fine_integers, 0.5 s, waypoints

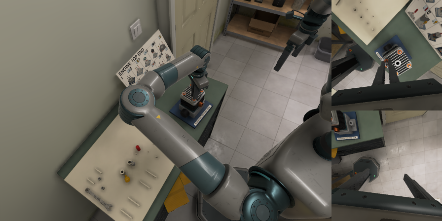R 354 -401 327, 0 0 -100, 0 -100 0, 128. L 543 -6 211, 0 0 -100, 97 -26 0, 12. Base. Camera 168 412 988, 44 -27 -86, -62 -78 -6
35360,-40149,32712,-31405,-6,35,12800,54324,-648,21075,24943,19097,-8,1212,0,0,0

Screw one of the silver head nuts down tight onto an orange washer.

35363,-40105,32732,-31405,-7,44,12800,54224,-427,20687,24949,19101,-20,0,11,22,-2
